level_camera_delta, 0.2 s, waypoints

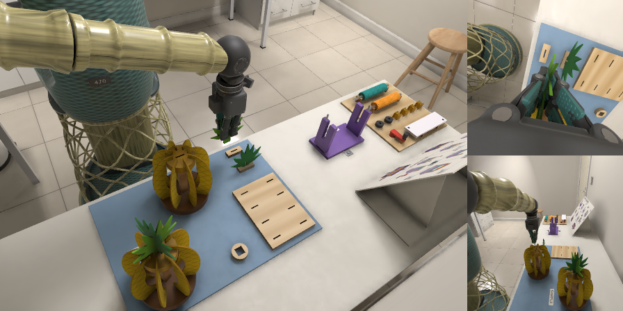R 15 630 618, 0 100 0, 52 0 -85, 3. Camera 760, 4 76 64, 100 -5 0

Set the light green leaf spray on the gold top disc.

R475457472500500501497
